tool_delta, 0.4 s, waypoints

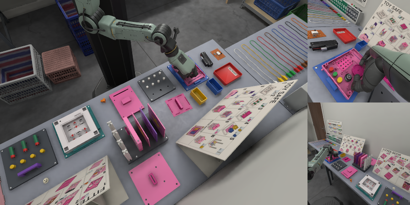R 173 746 550, 10 99 12, 79 -1 -61, 23, tips 22 27 129, 23 84 131, 8 54 77, -13 51 68. Base. Camera 770, 1 89 45, 100 -1 0

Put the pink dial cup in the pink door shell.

R500501499500500500501t500500500i500501500m500500500r500500500
